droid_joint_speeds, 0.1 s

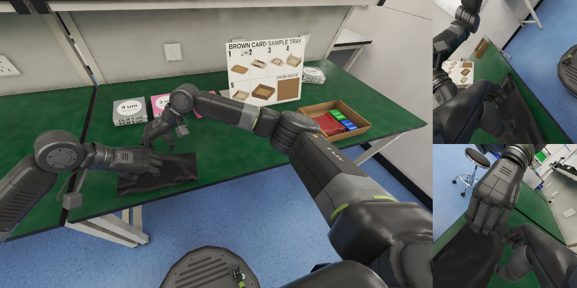R joints 80 19 -74 81 88 -63 -29, 527 42 67, 0 1 -100, 10 100 1, 47, tips 14 16 124, 21 78 125, 4 78 125, -13 78 121, -28 80 110. L joints 52 42 -44 115 78 -76 -40, 438 101 67, 19 -3 -98, 4 100 -2, 47, tips 15 -16 124, 21 -78 125, 4 -78 125, -13 -78 121, -28 -80 110. Torso joints 189. Base. Head -17 43. Camera 148 -23 535, 58 -22 -78, -29 -95 5

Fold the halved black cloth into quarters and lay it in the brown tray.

[-0.08, -0.16, -0.06, -0.10, -0.11, 0.10, 0.04, 0.51, 0.000, 0.000, 0.000, 0.000, 0.000, 0.000, 0.000, 0.000, 0.000, 0.000, 0.000, 0.000, 0.000, 0.000, 0.000, -0.02, -0.18, -0.16, -0.07, -0.21, 0.07, -0.04, 0.51, 0.000, 0.000, 0.000, 0.000, 0.000, 0.000, 0.000, 0.000, 0.000, 0.000, 0.000, 0.000, 0.000, 0.000, 0.000, 0.000, 0.000, 0.000, 0.00, 0.00, 0.00]
